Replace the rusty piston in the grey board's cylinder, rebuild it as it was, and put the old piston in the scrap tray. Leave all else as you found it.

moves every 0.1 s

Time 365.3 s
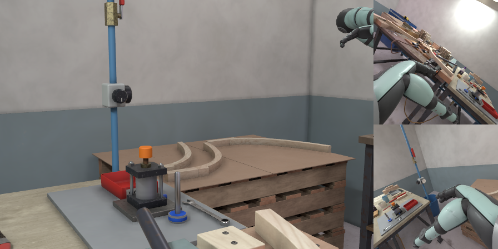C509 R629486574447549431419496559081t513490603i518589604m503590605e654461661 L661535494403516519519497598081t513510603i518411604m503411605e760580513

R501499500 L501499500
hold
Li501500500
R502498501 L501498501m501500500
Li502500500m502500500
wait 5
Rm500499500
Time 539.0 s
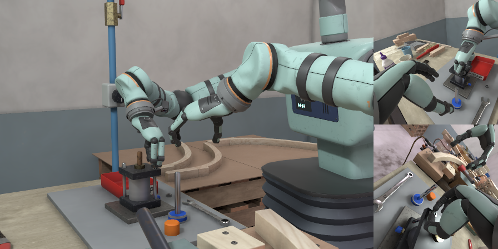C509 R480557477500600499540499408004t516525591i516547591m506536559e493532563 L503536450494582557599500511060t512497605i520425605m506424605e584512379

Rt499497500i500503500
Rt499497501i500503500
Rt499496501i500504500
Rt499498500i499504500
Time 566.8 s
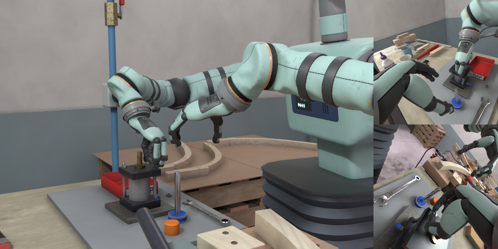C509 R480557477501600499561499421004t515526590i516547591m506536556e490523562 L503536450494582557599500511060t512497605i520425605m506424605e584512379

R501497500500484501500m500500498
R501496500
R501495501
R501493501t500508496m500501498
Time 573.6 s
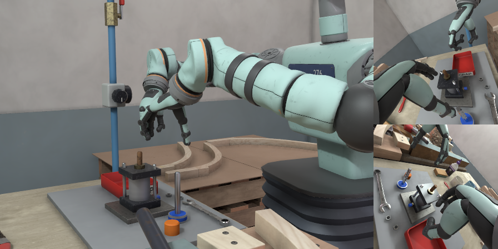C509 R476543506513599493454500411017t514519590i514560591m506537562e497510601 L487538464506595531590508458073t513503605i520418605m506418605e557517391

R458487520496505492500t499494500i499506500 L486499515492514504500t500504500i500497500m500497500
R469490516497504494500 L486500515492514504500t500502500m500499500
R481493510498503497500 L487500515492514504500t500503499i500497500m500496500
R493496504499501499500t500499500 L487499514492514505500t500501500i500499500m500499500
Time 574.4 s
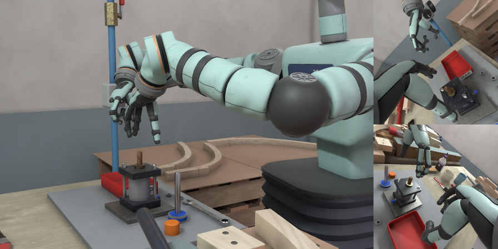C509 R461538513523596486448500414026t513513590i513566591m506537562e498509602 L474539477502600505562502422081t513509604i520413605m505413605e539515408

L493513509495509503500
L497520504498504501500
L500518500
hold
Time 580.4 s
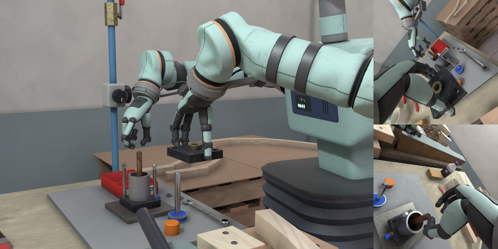C509 R471547478500600500448500415015t514520590i514559592m505537563e489510573 L501537430500600500556501417067t512501606i520421605m506421606e576512381

L503499496
hold
hold
hold
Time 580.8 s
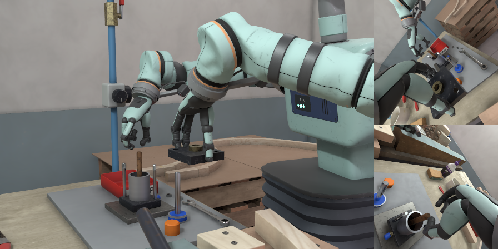C509 R470547478500600500448500415015t514520590i514559592m505537563e488510573 L501537430500600500556500417067t512501606i520421605m506421606e577512381

hold
R501498502 L502498502t501491501i499505501
R501498503 L501498503
hold
hold
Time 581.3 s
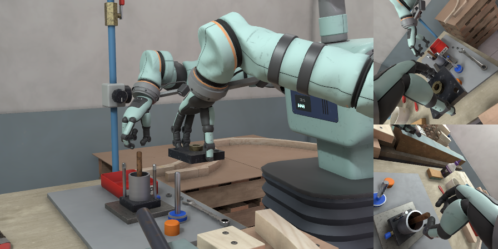C509 R471546479500600500448500415015t514520590i514559592m505537563e489510573 L501537430500600500556500417067t513500606i520421606m506421606e576512381

hold
R500505501i500499500
R500512501
R500515501t500503500i500496499m500500499
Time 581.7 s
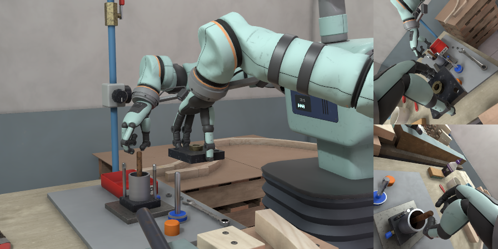C509 R470550479500600500448500415014t514520590i514558592m505537563e489512573 L501537430500600500556500417067t513500606i520421606m506421606e576512381

R501514501t500501500i500499500
R501508501t500504499i500496499
R501502501t501500500i500501500
Rt500499500
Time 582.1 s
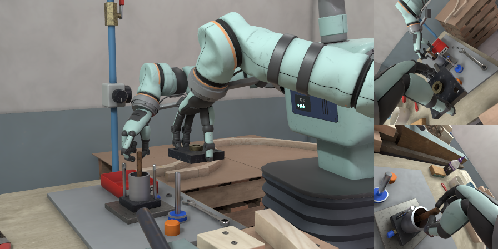C509 R470554479500600500448500415010t514523590i514556591m505537562e489515573 L501537430500600500556500417067t513500606i520421606m506421606e576512381

Rt500501501i500498501m500500501
Rt500504500i500496500
Ri500495500
Rt501504500i501495500 Lt499492501
Rt500498500i501495500
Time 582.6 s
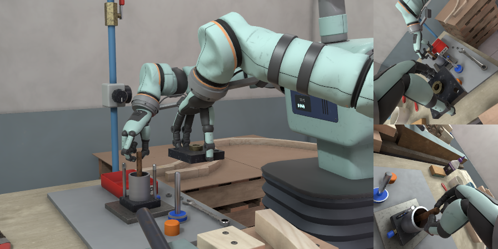C509 R470554479500600500448500415007t514525591i515552592m505536563e489515573 L501537430500600500556500417067t513500606i520421606m506421606e576512381

Ri501495500
Ri501495500
Ri500495500
Ri500495500
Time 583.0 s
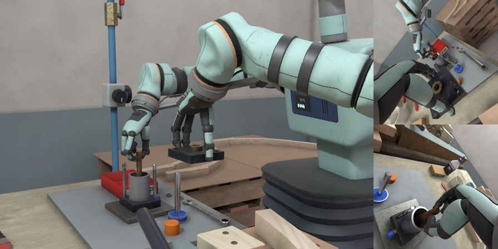C509 R470554479500600500448500415006t514523590i516547592m505537563e489515573 L501537430500600500556500417067t512500606i520421606m506421606e576512381

Rt500503499i500498498m500500499
Rt501511496i502492494m500500498
Rt502515494i503489491m500500497
Rt501510496i501491494
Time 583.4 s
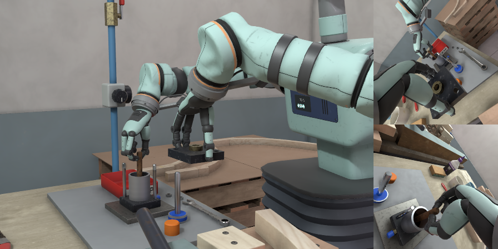C509 R470554479500600500448500415003t515525590i517545591m505537561e489515573 L501537430500600500556500417067t512500606i520421606m506421606e576512381

Rt501512495i501489493m500500497
hold
Rt501511495m500500497
Ri501489493
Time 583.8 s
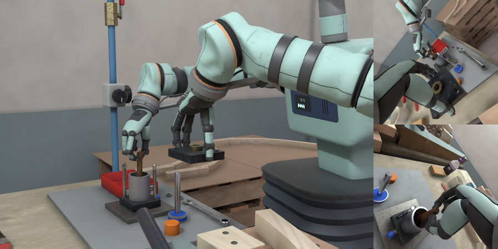C509 R470554479500600500448500415002t514526590i517545592m505537557e489515573 L501537430500600500556500417067t512500606i520421606m506421606e576512381

hold
Rm500500497
hold
R500499502
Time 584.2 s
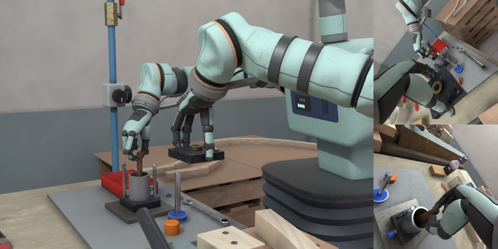C509 R470554479500600500448500415002t514526590i516545592m505537554e489515573 L501537430500600500556500417067t512500606i520421606m506421606e576512381

Rt503512494i503488493m500501498
Ri503488492
Rt503513493i503487492
R501499501i503487491
R501498501t502514493
R501497501t502516492i503485490
R501493501t503516491
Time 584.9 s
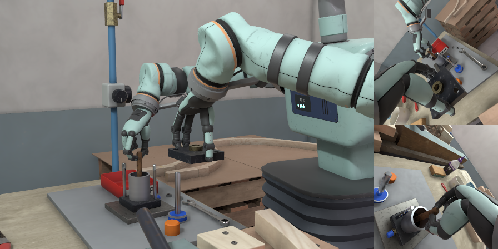C509 R470554479500600500448500415002t514526591i516545592m505538553e489515573 L501537430500600500556500417067t512500606i520421606m506421606e576512381

R501489501t503518490i504483488
R501484501t503520488i504481485
R502480501t504522486i505480483
R502479501t504524483i506478480
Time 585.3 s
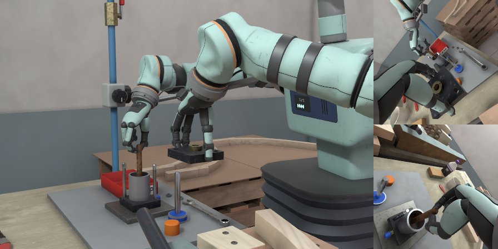C509 R470548479500600500448500415002t514526591i516544593m505538553e489512573 L501537430500600500556500417067t512500606i520421606m506421606e577512381

R501479501t504525482
R501476501t504526481i506477478
R501475502
R500470505
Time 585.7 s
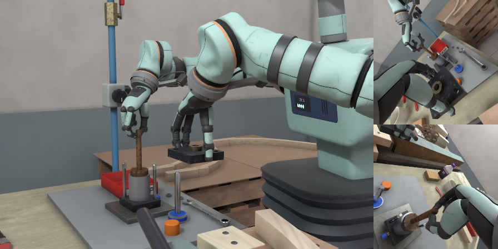C509 R470539479500600500448500415002t514527592i516545593m505538553e488507573 L501537430500600500556500417067t512500606i520421606m506421606e577512381

R498463511501501500500
R494469523501504500500
R489485537500508500500
R486496546500509500500e508503537
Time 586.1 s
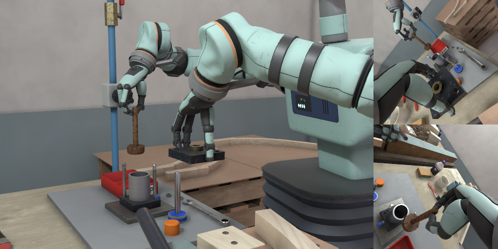C509 R466529491500600500441500419002t514527592i516545593m505538553e490499580 L501537430500600500556500417067t512500606i520421606m506421606e576512381

R485500549500509500500e510505537
R486501548500510500500e513499538
R487503547501510500500
R489512539501508500500
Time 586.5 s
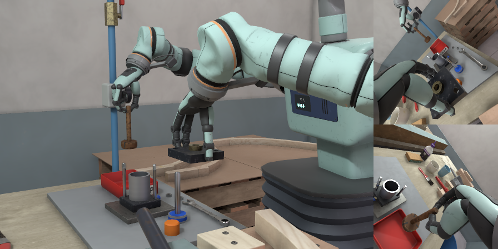C509 R460531509500600500431500427002t514527592i516545593m505538553e496499598 L501537430500600500556500417067t512500606i520421606m506421606e576512381

R493528526500505500500
R496535514
R499531506
R501520501
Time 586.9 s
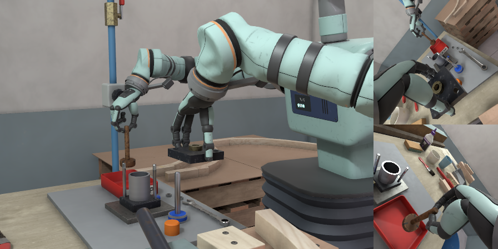C509 R458546517500600500428500430002t514527592i516545593m505538553e499506604 L501537430500600500556500417067t512500606i520421606m506421606e576512381

R502508500
R502500500
hold
hold
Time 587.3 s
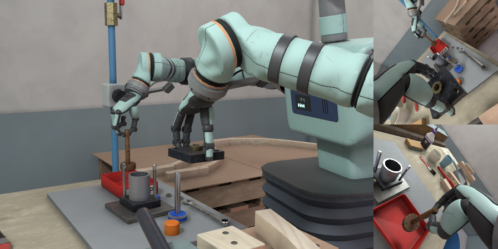C509 R458547517500600500428500430002t514527592i516545593m505538553e499507604 L501537430500600500556500417067t512500606i520421606m506421606e576512381

R501505500t504523484i505479482
R501513499t504520487i505481485
R502520499t503518489i504483487
R502524499t503517490i504484488
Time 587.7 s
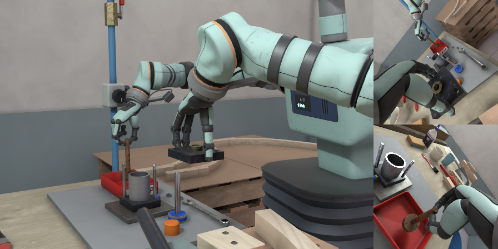C509 R458554516500600500428500430002t514527592i515545593m505538553e499510603 L501537430500600500556500417067t512500606i520421606m506421606e576512381

R502518499t503516491i504485489
R502511500t502515491
R502506501i503486490
R501503501t502515492
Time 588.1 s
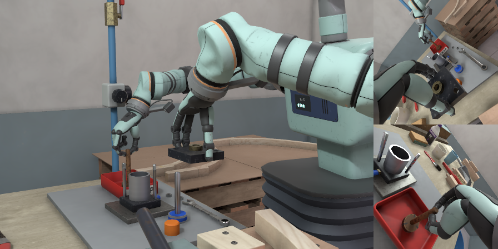C509 R459560516500600500428500430002t514526591i516545593m505538553e499514603 L501537430500600500556500417067t512500606i520421606m506421606e576512381

Rt502514492i503487491
R501500500t502514493
Lt501492501m499505500
hold
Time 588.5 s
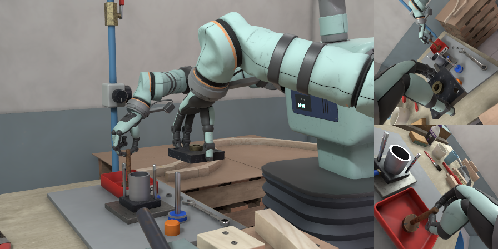C509 R459560516500600500428500430002t514526591i516545593m505538553e499514603 L501537430500600500556500417067t512500606i520421606m505421606e576512381

R501496500
hold
hold
R501498501
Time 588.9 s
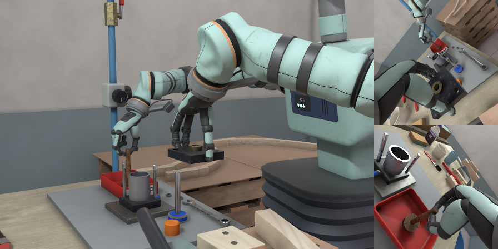C509 R458559516500600500428500430002t514526591i516545593m505538553e499514603 L501537430500600500556500417067t513501606i520421606m505421606e576512381

R502496501
hold
R501497500
hold
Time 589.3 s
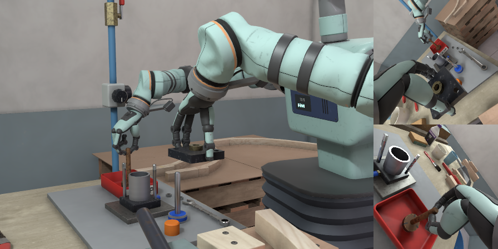C509 R459559516500600500428500430002t514526591i516545593m505538553e499514603 L501537430500600500556500417067t513501606i520421606m505421606e576512381

Lt499491501
hold
R501500501t501508497i501493496
Rt500501500i500499500
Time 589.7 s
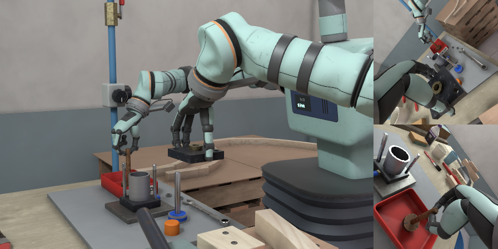C509 R459559516500600500428500430002t514526591i516545593m505538553e499514603 L501537430500600500556500417067t512500606i520421606m505421606e576512381

Rt500499500i500501500
Rt500498500i500502500
Rt500498499i500502499
Rt500497499i500502499
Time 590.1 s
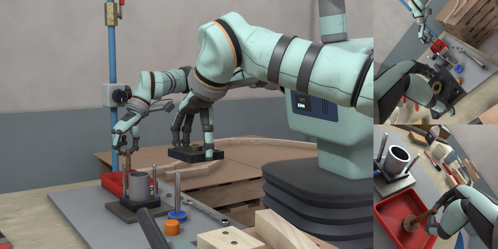C509 R459559516500600500428500430006t514524591i515547593m505538553e499514603 L501537430500600500556500417067t512500606i520421606m505421606e576512381

Rt500493499i499510499m500499503
Rt500493501i499511499m500500505
Rt500495500m500500506
Rt500499500m500500505
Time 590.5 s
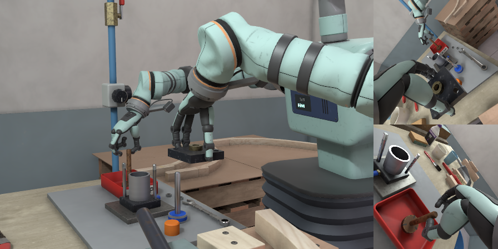C509 R459559516500600500428500430017t514517591i514557592m505537557e499514603 L501537430500600500556500417067t512500606i520421606m505421606e576512381

R501497500t500502499m500500504
R501494501t500503500m500499503
R501485501t500504500m500500502
R502472500
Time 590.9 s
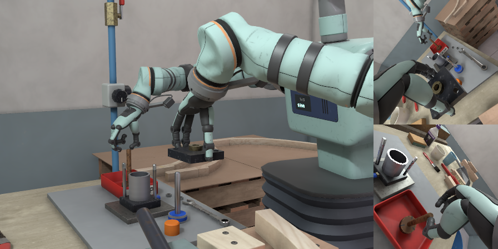C509 R458556516500600500428500430016t514519591i514558592m505536561e499513603 L501537430500600500556500417067t512500606i520421606m505421606e576512381

R507469492m500500501
R516478477500497500500
R524489465500495500500
R527495460500494500500
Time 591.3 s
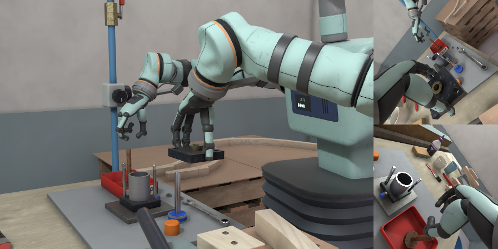C509 R466547505500600500432500427013t514521591i514558592m505536562e495509597 L501537430500600500556500417067t512500606i520421606m505421606e576512381

R527498459500494500500
R528499459500494500500
R528498460500494500500
R528498460500494499500
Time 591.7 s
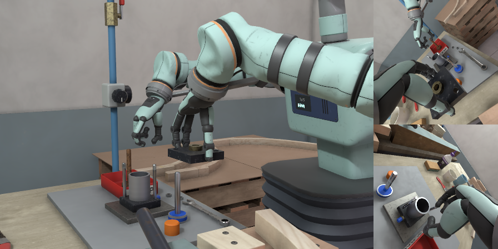C509 R477547486500600501439501421013t514521591i514558592m505536562e490510581 L501537430500600500556500417067t512500606i520421606m505421606e576512381

R528498460499494500500
R528499460499494500500
R526501462499494500500t500499500
R523507467500495500500 Lt499492500i500506500m501505499
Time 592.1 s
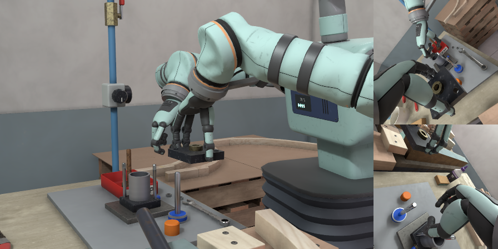C509 R489548468500600501446501416014t514521591i514558592m505536562e488510563 L501537430500600500556500417067t512500606i520421606m505421606e576512381

R517512477500496500500t500498500i500502500
R509515490499498500500
R503512499 Lt500489501m500505500
R500505503
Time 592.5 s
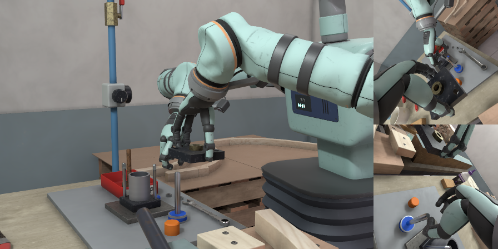C509 R492554464500600501448501415016t514520591i514560592m505536562e489515557 L501537430500600500556500417066t511501605i520423606m506422605e576512381

hold
R501499501
Lt501489501i500506501m500506500
R501501501t500501500i500498500
